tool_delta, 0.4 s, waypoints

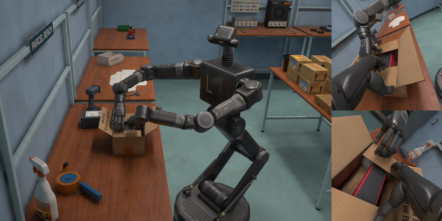R -222 903 1693, 0 100 -2, 4 -2 -100, 96, tips 16 -37 105, 21 130 107, 4 131 107, -13 131 104, -30 124 85. L -117 871 1595, 7 97 24, 49 17 -85, 60, tips 15 -10 124, 21 -85 125, 4 -85 125, -12 -85 122, -27 -84 111. Base. Camera 1012, 1 42 91, 100 -3 0

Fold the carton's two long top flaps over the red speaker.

R500500506501501499500t496503502i500500500m499499502r500499501l500501498 L531498456505495493501t501500500i500500500m500499500r500500500l499497498 B500500500
